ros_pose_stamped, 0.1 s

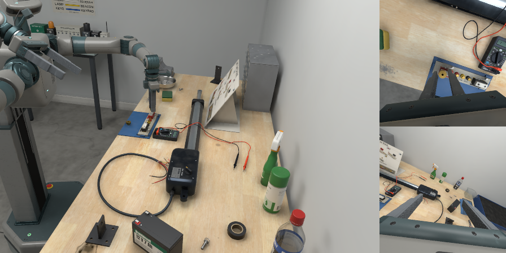R 360 -492 1360, 83 -24 -50, -12 -96 27, 128. L 626 16 966, 0 0 -100, 22 -98 0, 33. Base. Camera 620 -1434 1721, 13 85 -51, 99 -12 6
right_pose: {position: {x: 0.3603, y: -0.4922, z: 1.3599}, orientation: {x: 0.866, y: 0.013, z: 0.478, w: 0.148}}
right_gripper: {position: 0.1280}
left_pose: {position: {x: 0.6263, y: 0.0157, z: 0.9657}, orientation: {x: 0.994, y: 0.111, z: 0.000, w: 0.000}}
left_gripper: {position: 0.0330}
base: {forward: 0.0000, left: 0.0000, turn_left: 0.000}

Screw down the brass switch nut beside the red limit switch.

right_pose: {position: {x: 0.3603, y: -0.4922, z: 1.3599}, orientation: {x: 0.865, y: 0.013, z: 0.478, w: 0.148}}
left_pose: {position: {x: 0.6258, y: 0.0159, z: 0.9657}, orientation: {x: 0.907, y: 0.421, z: -0.001, w: -0.001}}
base: {forward: 0.0001, left: 0.0001, turn_left: 0.000}
